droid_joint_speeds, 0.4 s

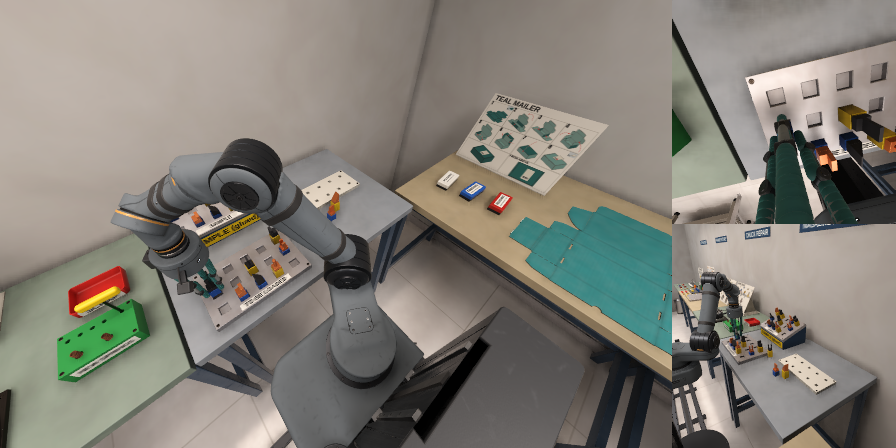R joints 29 -79 27 94 -19 69 1, 444 212 54, 1 0 -100, 50 -87 0, 30. Torso joints 700. Base. Camera 1 119 652, 51 -42 -75, -64 -77 0

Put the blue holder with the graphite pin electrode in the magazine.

[0.02, -0.01, 0.06, 0.03, 0.04, -0.11, 0.03, 0.84, 0.000, 0.000, 0.000, 0.000]
